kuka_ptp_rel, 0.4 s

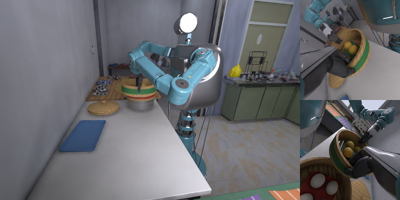R joints 115 50 -110 124 106 -43 -17, 386 -97 1013, 0 0 -100, 12 99 0, 1, tips 15 37 124, 21 53 125, 4 55 125. L joints 65 43 -47 112 97 -86 -36, 414 132 1013, 0 1 -100, 12 99 1, 2, tips 15 -41 124, 21 -57 125, 4 -57 125. Torso joints 303. Base. Camera 512 987 1274, -18 -92 -36, -98 18 3

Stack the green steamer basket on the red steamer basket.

R: PTP_REL {A1 -1.74, A2 11.15, A3 2.45, A4 0.12, A5 6.54, A6 -7.28, A7 -14.41}
R: GRIP(0.0)
L: PTP_REL {A1 2.03, A2 -7.57, A3 -3.88, A4 2.70, A5 -6.34, A6 1.83, A7 11.10}
L: GRIP(0.0)
